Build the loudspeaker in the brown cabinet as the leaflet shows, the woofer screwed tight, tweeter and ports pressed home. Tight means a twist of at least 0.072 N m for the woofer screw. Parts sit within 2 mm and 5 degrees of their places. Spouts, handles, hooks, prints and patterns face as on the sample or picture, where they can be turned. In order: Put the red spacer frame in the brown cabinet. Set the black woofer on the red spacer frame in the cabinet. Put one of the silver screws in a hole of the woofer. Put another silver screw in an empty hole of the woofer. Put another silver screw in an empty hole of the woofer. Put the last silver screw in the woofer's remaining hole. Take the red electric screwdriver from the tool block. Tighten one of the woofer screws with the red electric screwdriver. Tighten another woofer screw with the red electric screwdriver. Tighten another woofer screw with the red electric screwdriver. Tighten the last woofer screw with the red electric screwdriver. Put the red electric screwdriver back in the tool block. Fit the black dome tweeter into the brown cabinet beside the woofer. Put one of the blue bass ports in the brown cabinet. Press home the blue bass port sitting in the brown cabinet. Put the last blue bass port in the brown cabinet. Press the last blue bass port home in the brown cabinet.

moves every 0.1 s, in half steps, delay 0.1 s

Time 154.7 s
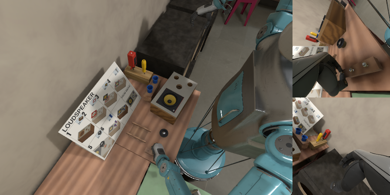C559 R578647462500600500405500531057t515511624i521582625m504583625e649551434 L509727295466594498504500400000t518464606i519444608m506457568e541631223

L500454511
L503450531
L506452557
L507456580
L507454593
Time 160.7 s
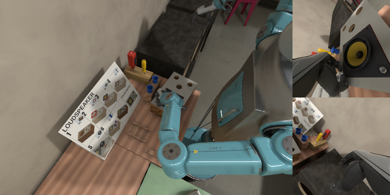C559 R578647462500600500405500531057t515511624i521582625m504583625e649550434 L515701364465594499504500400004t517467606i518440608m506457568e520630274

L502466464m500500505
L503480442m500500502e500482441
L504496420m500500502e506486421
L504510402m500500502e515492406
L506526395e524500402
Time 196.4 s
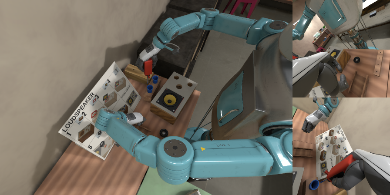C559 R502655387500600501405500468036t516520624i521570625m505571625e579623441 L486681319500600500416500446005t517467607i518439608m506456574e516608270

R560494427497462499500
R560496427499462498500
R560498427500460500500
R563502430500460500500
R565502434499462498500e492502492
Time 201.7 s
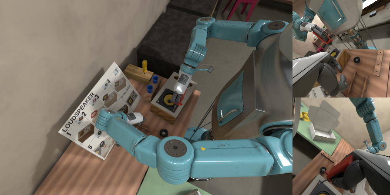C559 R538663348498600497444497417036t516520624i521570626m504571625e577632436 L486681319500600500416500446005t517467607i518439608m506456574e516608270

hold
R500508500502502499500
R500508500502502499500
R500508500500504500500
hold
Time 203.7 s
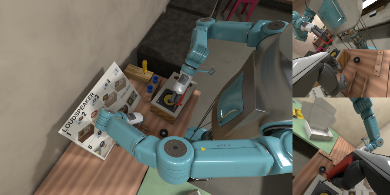C559 R538663348499600497437497422036t516520624i521570626m504571625e577633435 L486681319500600500416500446005t517467607i518439608m506456574e516608270

hold
hold
R501508502502502499500
R501508502500504500500
R500506500499504498500
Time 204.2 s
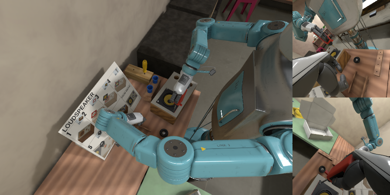C559 R538663348498600498436497423036t516520624i521570626m504571625e577633435 L486681319500600500416500446005t517467607i518439608m506456574e516608270

hold
R500508500500502500500
R501508502500504500500
hold
Rt502536487m500484493
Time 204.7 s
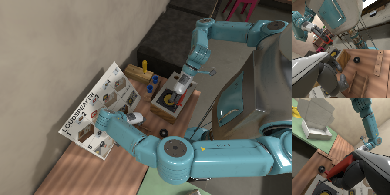C559 R538663348498600497434497425036t516520624i521570626m504571625e577634435 L486681319500600500416500446005t517467607i518439608m506456574e516608270

R500506500501502497500
hold
R500508500500502500500
R501508502500502500500
hold
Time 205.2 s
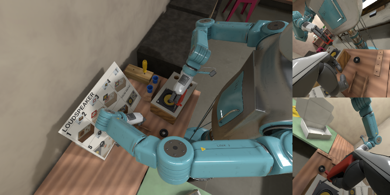C559 R538664348498600497433497426036t515520624i521570626m504570625e577634435 L486681319500600500416500446005t517467607i518439608m506456574e516608270

hold
hold
hold
R499506503502504499500
R499508503
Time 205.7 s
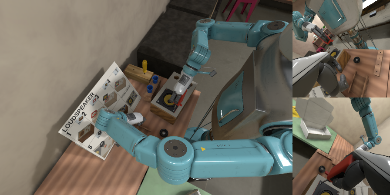C559 R538664348498600497433497426036t514520624i521570626m504571625e577634435 L486681319500600500416500446005t517467607i518439608m506456574e516608270

Rt506536488
R498498501500500500500
hold
hold
Rt510536488i499475491m500482493
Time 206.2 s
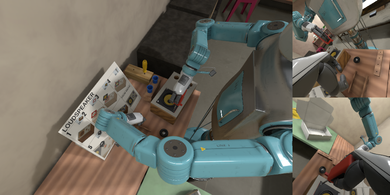C559 R538664348500600496433497426036t510520623i522569626m505572625e577634435 L486681319500600500416500446005t517467607i518439608m506456574e516608270

hold
hold
R501498502503492501500
R500498500503476501500t509536488
R500496500500466500500
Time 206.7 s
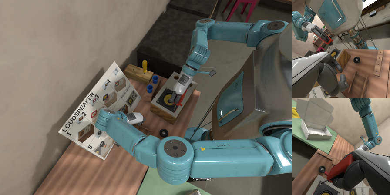C559 R538664348499600497434497425036t513520624i523570626m505572625e577634435 L486681319500600500416500446005t517467607i518439608m506456574e516608270

R501494497500462500500
R501494497499462498500
R501494497501464497500
R499494498499468498500
R499494498499470498500
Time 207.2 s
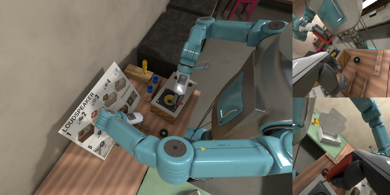C559 R538663348500600497462498408036t516519624i523570626m504570625e576631435 L486681319500600500416500446005t517467607i518439608m506456574e516608270

R499492498500476500500
R500488500500482500500
R501482502500490500500
R501478502
R498474516500504500500
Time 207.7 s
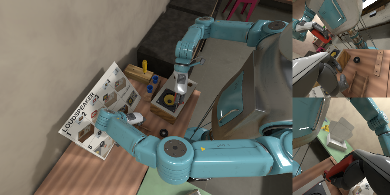C559 R538661348501600497480498402036t518519624i523570626m504570625e574630433 L486681319500600500416500446005t517467607i518439608m506456574e516608270

R494474536500508500500
R489478564501514502500
R488484586501520502500t502537487
R486492601501524502500
R484498606501526502500e568488559
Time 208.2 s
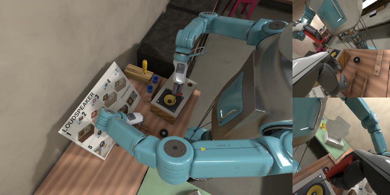C559 R536655360500600497471498404036t518519624i523570626m504570625e580627441 L486681319500600500416500446005t517467607i518439608m506456574e516608270

R487502598501524502500e563488549
R489504584501520502500e554490537
R492504561501514502500
R493504538502510499500
R496500519502506499500
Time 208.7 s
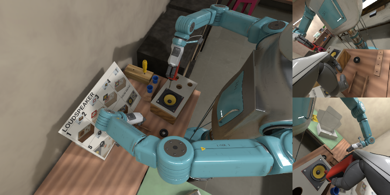C559 R533656383498600498454497411036t517519624i523570626m504570625e595625452 L486681319500600500416500446005t517467607i518439608m506456574e516608270

hold
hold
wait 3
R499498498
hold
R499498498
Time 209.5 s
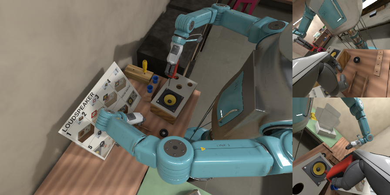C559 R532656385498600498451498413036t517519624i523570626m504570625e596624453 L486681319500600500416500446005t517467607i518439608m506456574e516608270

hold
Rt502537488m500485494
hold
R500500500
R500504500499498503500
R500510500498498505500
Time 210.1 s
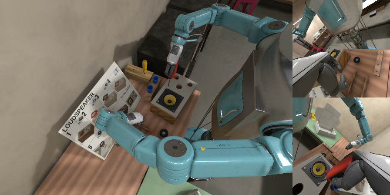C559 R532656385498600498451498413036t517519624i523570626m504570625e595625453 L486681319500600500416500446005t517467607i518439608m506456574e516608270

R498514501497498508500
R497518499495498509500
R499518498
R500516500
R500512500
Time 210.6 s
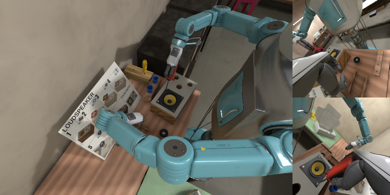C559 R531661385492600496453492412036t517519624i523570626m504570625e598627453 L486681319500600500416500446005t517467607i518439608m506456574e516608270

R500508500
hold
hold
hold
R500500500
R500504500
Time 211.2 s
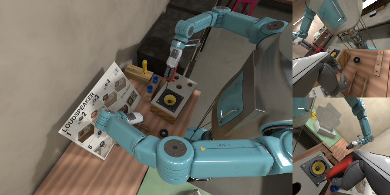C559 R531663385492600496453493412036t517519624i523570626m504570625e599628453 L486681319500600500416500446005t517467607i518439608m506456574e516608270

R499508498
R499508498500502500500
R500510500
R500510500500502500500
R500504500498504501500
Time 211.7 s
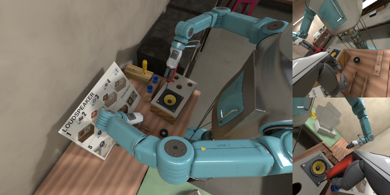C559 R531664385492600496452492412036t516519624i523570626m504570625e599629453 L486681319500600500416500446005t517467607i518439608m506456574e516608270

hold
R500506500500502500500t502537487i498474490
R498508501500502500500
R500508500502504499500
hold
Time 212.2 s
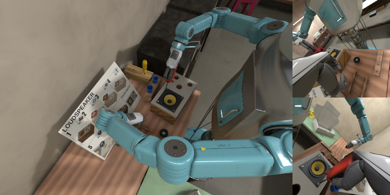C559 R531664384492600495450492414036t515519624i523569626m504570625e599629453 L486681319500600500416500446005t517467607i518439608m506456574e516608270

R501508502500502500500
R501508502500502500500
hold
R501508502499502498500
R501508502499504498500
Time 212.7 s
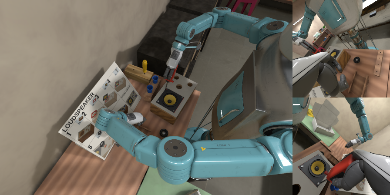C559 R531664384491600496449492414036t515519624i523569625m504570625e600629453 L486681319500600500416500446005t517467607i518439608m506456574e516608270

hold
R500508500
R500508500500502500500t505537487i497474490
hold
R500508500499504498500
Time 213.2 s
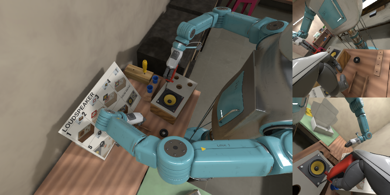C559 R531664384491600496447492416036t515519624i521569625m504570625e600629453 L486681319500600500416500446005t517467607i518439608m506456574e516608270

hold
hold
R501508502500502500500
hold
R500508500500502500500
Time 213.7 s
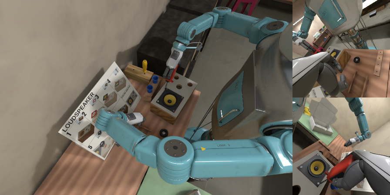C559 R531664385491600496445492417036t515519624i520570625m504570625e600629453 L486681319500600500416500446005t517467607i518439608m506456574e516608270

R500508500499504498500
hold
hold
R500510500500502500500
hold
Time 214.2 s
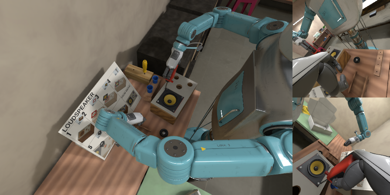C559 R531664385491600497443492418036t515519624i520570625m504570625e600629453 L486681319500600500416500446005t517467607i518439608m506456574e516608270

R500508500499502498500
R501508502499504498500
hold
hold
R502508499499502498500
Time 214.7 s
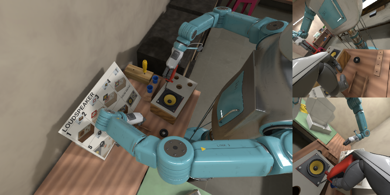C559 R531664385491600497441492420036t515519624i520570625m504570625e600629454 L486681319500600500416500446005t517467607i518439608m506456574e516608270

hold
R500510500499502498500
R500510500500502500500
R500508500500504500500
hold
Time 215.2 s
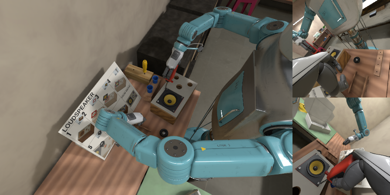C559 R531664385491600497440492421036t515519624i520569625m504570625e601629454 L486681319500600500416500446005t517467607i518439608m506456574e516608270

R500508500497502499500
R500508500497502499500
hold
R500510500499502498500
R502510499499504498500
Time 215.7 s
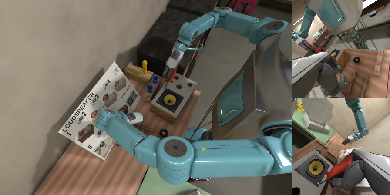C559 R531664385491600497438492422036t515519624i520569625m504570625e601629454 L486681319500600500416500446005t517467607i518439608m506456574e516608270

R502508499
R500508500500502500500
R500508500500502500500
hold
R502510499499502498500
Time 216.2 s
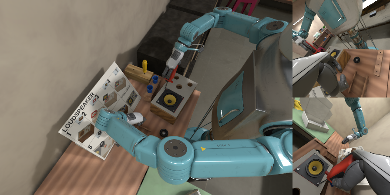C559 R531664385491600498436492424036t515519624i520570625m504570625e601629454 L486681319500600500416500446005t517467607i518439608m506456574e516608270

hold
R500508500499502498500
R500510500499504498500
hold
hold
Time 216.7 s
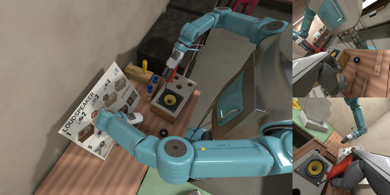C559 R531664385491600498434492425036t515519624i520569625m504570625e601629454 L486681319500600500416500446005t517467607i518439608m506456574e516608270

R501508502498502501500
hold
R500510500499504498500
hold
hold
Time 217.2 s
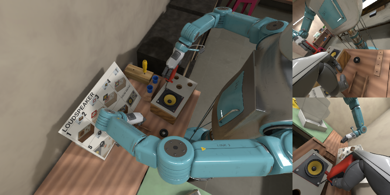C559 R531664385491600498432492427036t515519624i520570625m504570625e601629454 L486681319500600500416500446005t517467607i518439608m506456574e516608270

hold
R501504502499484498500
R501500502499468498500
R500500500498462501500
R500498500498462501500
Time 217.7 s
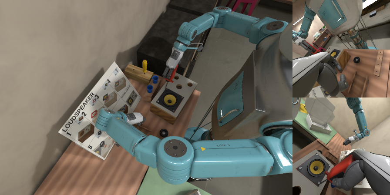C559 R531664385492600497443493418036t515519624i520570625m504570625e600629454 L486681319500600500416500446005t517467607i518439608m506456574e516608270

R500496500498462501500t503537488
R498496501500464500500
R498494501500468500500
R500492500500472500500
R500488500500478500500
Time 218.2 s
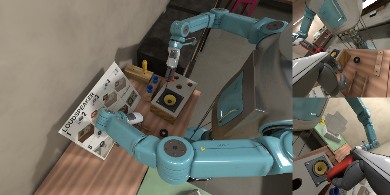C559 R531663385493600493471492405036t516519624i520570625m504570625e596629452 L486681319500600500416500446005t517467607i518439608m506456574e516608270

R500486500500484500500
R500482500
R500478500
R500476500502506499500
R500480500501512497500
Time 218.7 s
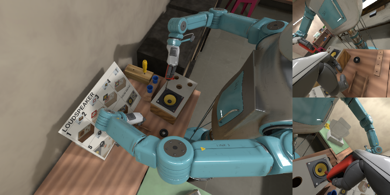C559 R531659385494600493480492402036t516519624i520570625m504570625e594628450 L486681319500600500416500446005t517467607i518439608m506456574e516608270

R500488500502522495500
R500494500501528493500
R502496499503528492500
R500496500502526495500
R500496500500520496500
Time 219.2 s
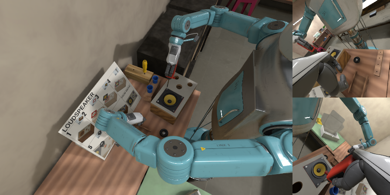C559 R531657385498600496461495408036t515519624i520570625m504570625e594626452 L486681319500600500416500446005t517467607i518439608m506456574e516608270

R500498500501512497500
hold
hold
hold
R500506500499500498500
R502514499
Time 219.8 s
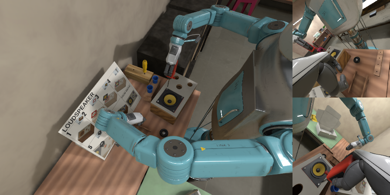C559 R531657385499600496454496411036t515519624i520570625m504570625e595626452 L486681319500600500416500446005t517467607i518439608m506456574e516608270

R502520499t502537488e505502502
R501520502
R499516503500502500500
R500512500
R502506499
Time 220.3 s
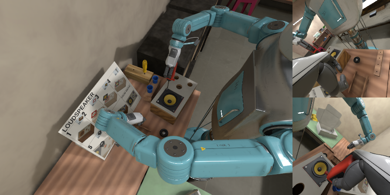C559 R531662385500600496453496412036t515519624i520570625m504570625e596627452 L486681319500600500416500446005t517467607i518439608m506456574e516608270

R502502499
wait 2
R500504500
R500506500
hold
R501508502502502499500
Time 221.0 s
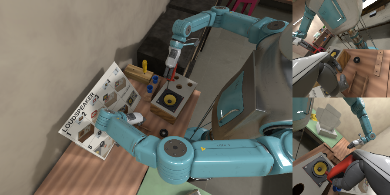C559 R531662385500600496453496412036t514519624i520570625m504570625e596627452 L486681319500600500416500446005t517467607i518439608m506456574e516608270

R501508502500504500500
hold
R501506502501502497500
R500508500501502497500
R500508500500504500500
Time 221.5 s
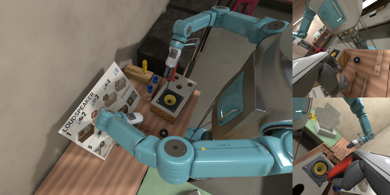C559 R531662385500600496451496413036t514519624i520570625m504570625e596627452 L486681319500600500416500446005t517467607i518439608m506456574e516608270

hold
hold
R499506503501502497500
R501508502501504497500
hold
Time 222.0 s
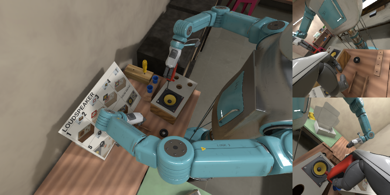C559 R531662385500600496449496414036t514519624i520570625m504570625e597627452 L486681319500600500416500446005t517467607i518439608m506456574e516608270

R501508502500502500500
R501506502500502500500
R501508502502504499500
hold
hold
